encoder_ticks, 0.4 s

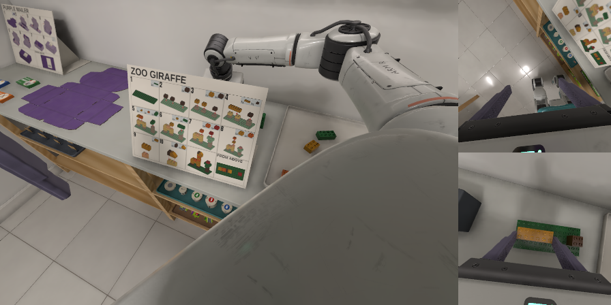R joints 89 46 -99 74 -111 78 85, 608 -402 69, 24 -30 -92, -79 -61 0, 94. L joints 121 39 -87 114 121 -100 78, 342 141 295, 0 0 -100, 0 -100 0, 128. Torso joints 336. Base. Head -37 52. Camera 125 -43 500, 50 -38 -78, -60 -80 0
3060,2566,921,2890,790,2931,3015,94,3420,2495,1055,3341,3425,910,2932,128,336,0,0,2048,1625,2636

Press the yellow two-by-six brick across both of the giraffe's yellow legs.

3078,2568,901,2891,818,2928,3004,106,3422,2494,1056,3338,3427,908,2932,128,335,0,0,2048,1626,2636
